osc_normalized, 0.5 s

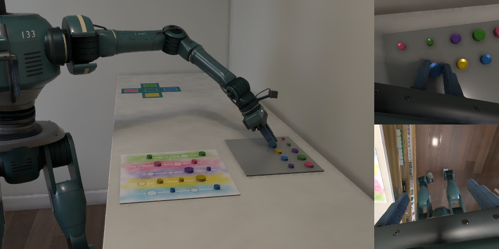R 347 -61 281, 0 0 -100, 0 -100 0, 110. L 350 749 23, 38 43 -81, 75 -66 0, 25. Base. Camera 1334 -53 510, -85 42 -33, 45 90 0

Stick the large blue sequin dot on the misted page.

[0.000, 0.000, 0.000, 0.000, 0.000, 0.000, -1.00, 0.016, -0.083, 0.125, 0.000, 0.000, 0.000, 0.64, 0.000, 0.000, 0.000]
